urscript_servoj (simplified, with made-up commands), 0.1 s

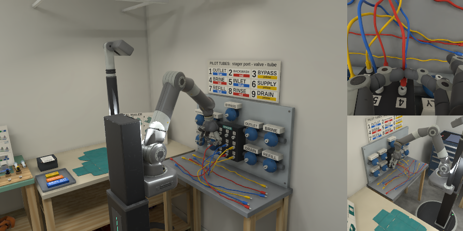R joints -9 22 8 103 -26 58 -83, 604 129 186, 13 -5 -99, 0 100 -5, 0, tips 0 -14 158, 30 95 176, 0 7 162, -30 94 176. Torso joints 721. Base. Camera -611 -1155 810, 56 80 -23, 81 -58 -4
servoj([-0.1603, 0.3879, 0.1391, 1.7911, -0.4508, 1.0063, -1.4428])
rq_move(255)
set_thumb([0.000, -0.014, 0.158])
set_index([0.030, 0.095, 0.176])
set_middle([0.000, 0.007, 0.162])
set_ring([-0.030, 0.094, 0.176])
set_torso([0.721])
set_base([0.000, 0.000, 0.0000])

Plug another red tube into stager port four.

servoj([-0.1563, 0.3998, 0.1373, 1.7765, -0.4528, 1.0103, -1.4503])
set_thumb([0.000, -0.001, 0.150])
set_index([0.030, 0.094, 0.176])
set_middle([0.000, -0.015, 0.145])
set_ring([-0.030, 0.095, 0.176])
set_base([0.000, 0.000, 0.0001])
